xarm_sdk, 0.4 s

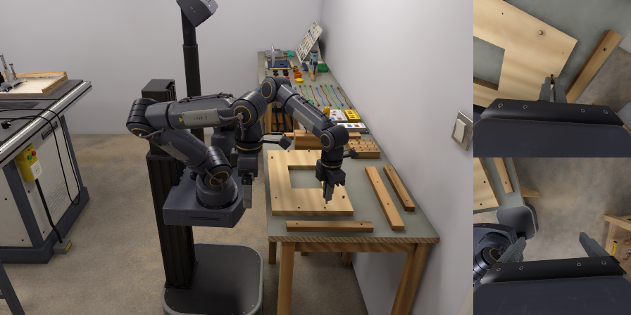R 206 -484 272, 0 0 -100, 0 -100 0, 110. L 455 -220 74, 1 0 -100, 39 -92 0, 6. Base. Camera 260 -1264 810, -9 86 -49, 100 10 -2
right.set_servo_cartesian([205.8, -484.4, 271.5, -180.0, 0.1, 0.0])
right.set_gripper_position(850)
left.set_servo_cartesian([454.7, -219.7, 74.0, -179.9, -0.4, 22.8])
left.set_gripper_position(48)
base.move(0.0, 0.0, 0.0)

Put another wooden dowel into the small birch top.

left.set_servo_cartesian([451.6, -220.9, 60.0, -179.9, -0.4, 22.8])
left.set_gripper_position(2)
